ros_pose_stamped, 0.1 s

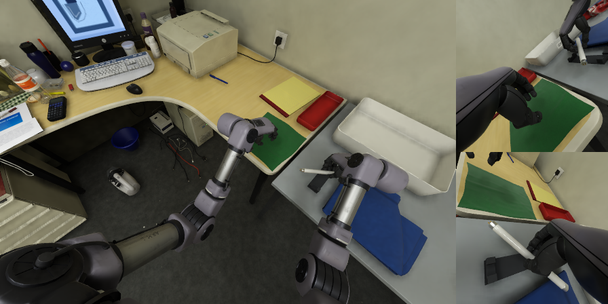R 675 -141 59, -1 0 -100, 82 58 0, 11, tips 15 32 124, 22 60 125, 5 57 125, -12 56 121, -30 54 110. L 647 129 102, 25 -15 -96, -82 50 -30, 32, tips 15 -23 124, 23 -70 125, 5 -70 125, -13 -71 122, -33 -71 109. Base. Camera 217 37 676, 44 29 -85, 55 -84 0
right_pose: {position: {x: 0.6752, y: -0.1407, z: 0.0593}, orientation: {x: -0.460, y: -0.888, z: 0.000, w: 0.003}}
right_gripper: {position: 0.0115}
right_thumb: {thumb_x: 0.0151, thumb_y: 0.0320, thumb_z: 0.1242}
right_index: {index_x: 0.0216, index_y: 0.0596, index_z: 0.1250}
right_middle: {middle_x: 0.0050, middle_y: 0.0574, middle_z: 0.1254}
right_ring: {ring_x: -0.0115, ring_y: 0.0556, ring_z: 0.1211}
right_little: {little_x: -0.0296, little_y: 0.0545, little_z: 0.1096}
left_pose: {position: {x: 0.6467, y: 0.1285, z: 0.1024}, orientation: {x: -0.485, y: 0.862, z: -0.130, w: 0.074}}
left_gripper: {position: 0.0319}
left_thumb: {thumb_x: 0.0149, thumb_y: -0.0233, thumb_z: 0.1242}
left_index: {index_x: 0.0226, index_y: -0.0702, index_z: 0.1255}
left_middle: {middle_x: 0.0050, middle_y: -0.0702, middle_z: 0.1251}
left_ring: {ring_x: -0.0129, ring_y: -0.0709, ring_z: 0.1217}
left_little: {little_x: -0.0332, little_y: -0.0713, little_z: 0.1095}
base: {forward: 0.0000, left: 0.0000, turn_left: 0.000}

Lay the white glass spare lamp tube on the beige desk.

right_pose: {position: {x: 0.6775, y: -0.1406, z: 0.0593}, orientation: {x: -0.557, y: -0.830, z: 0.002, w: 0.000}}
right_gripper: {position: 0.0000}
right_thumb: {thumb_x: 0.0161, thumb_y: 0.0460, thumb_z: 0.1202}
right_index: {index_x: 0.0207, index_y: 0.0537, index_z: 0.1229}
right_middle: {middle_x: 0.0050, middle_y: 0.0521, middle_z: 0.1234}
right_ring: {ring_x: -0.0115, ring_y: 0.0544, ring_z: 0.1212}
right_little: {little_x: -0.0298, little_y: 0.0544, little_z: 0.1096}
left_gripper: {position: 0.0321}
left_thumb: {thumb_x: 0.0148, thumb_y: -0.0231, thumb_z: 0.1243}
left_index: {index_x: 0.0222, index_y: -0.0704, index_z: 0.1255}
left_middle: {middle_x: 0.0050, middle_y: -0.0703, middle_z: 0.1248}
left_ring: {ring_x: -0.0133, ring_y: -0.0702, ring_z: 0.1218}
left_little: {little_x: -0.0333, little_y: -0.0711, little_z: 0.1094}
base: {forward: 0.0000, left: -0.0001, turn_left: 0.000}
